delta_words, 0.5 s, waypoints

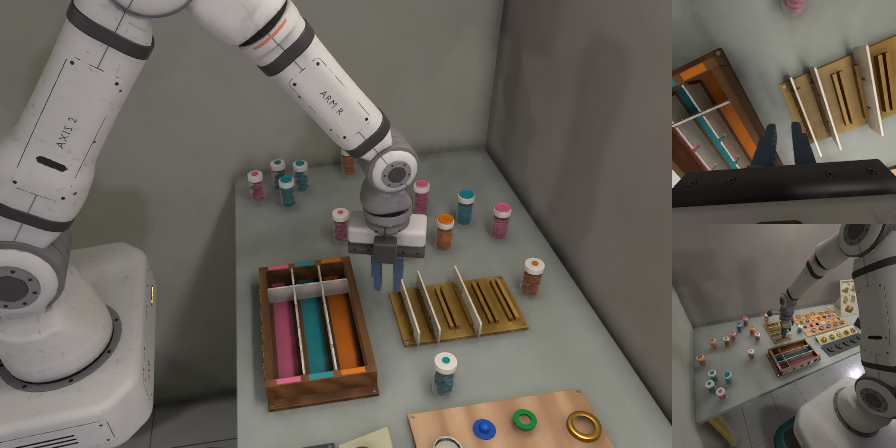R 51 637 665, 1 100 0, 99 -1 -17, 18. Base. Camera 704, -3 61 79, 100 5 0

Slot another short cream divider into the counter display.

R right 32 near 9 ccw 17
